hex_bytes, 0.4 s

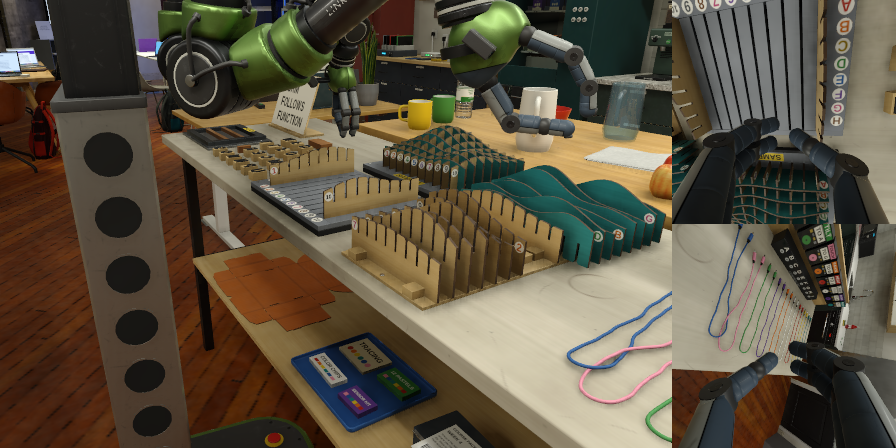R 244 94 552, 74 59 -32, 54 -81 -23, 12, tips 0 -15 145, 12 14 147, -12 14 147. L 20 240 1213, 8 99 -14, -35 16 92, 11, tips 0 14 145, 12 -13 146, -12 -14 146. Base. Camera 381, 0 36 93, 100 1 0

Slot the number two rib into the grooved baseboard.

800800800800800800E6880080080080080080080080080069628E869819917CEDE94800800800800800800800800800800800800
